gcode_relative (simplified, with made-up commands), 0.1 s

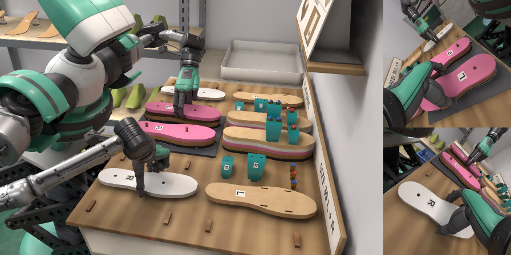R 387 -151 34, 0 0 -100, -12 99 0, 79, tips 15 -1 125, 24 94 126, 6 94 126, -10 41 66, -21 39 60. L 356 192 68, 0 2 -100, -12 99 2, 68, tips 15 -5 124, 24 -86 125, 7 -90 125, -10 -43 56, -22 -41 51. Base. Camera 704 -741 581, -28 82 -51, 95 32 0

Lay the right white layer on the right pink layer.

T1 G91 G1 X0.0 Y0.0 Z0.0 A0.0 B0.0 C0.0 S56.1
T1 M100 (thumb) 0.1 2.5 0.1
T1 M100 (index) 0.0 -1.7 0.0
T1 M100 (middle) 0.0 -2.5 0.0
T2 G91 G1 X0.4 Y-0.7 Z-3.4 A0.0 B0.0 C0.0 S53.2
